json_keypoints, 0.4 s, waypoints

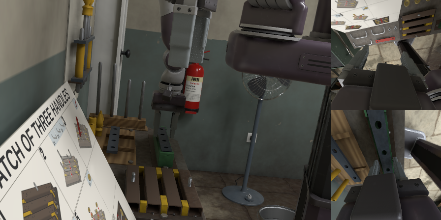R 317 -84 57, 1 0 -100, -93 -37 -1, 40. L 165 409 336, 1 0 -100, 0 -100 0, 94. Camera 33 987 386, 25 -94 -23, -95 -29 13
{"right": {"points": [316.2, -83.4, 177.5, 345.1, -72.4, 57.8, 289.7, -94.7, 57.2]}, "left": {"points": [164.0, 408.7, 456.2, 165.0, 352.1, 336.0, 164.9, 466.1, 336.4]}}

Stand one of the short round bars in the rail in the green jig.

{"right": {"points": [327.9, -123.0, 231.9, 354.6, -109.0, 112.9, 310.2, -137.0, 111.2]}, "left": {"points": [163.7, 408.7, 456.3, 164.7, 352.1, 336.1, 164.7, 466.1, 336.6]}}
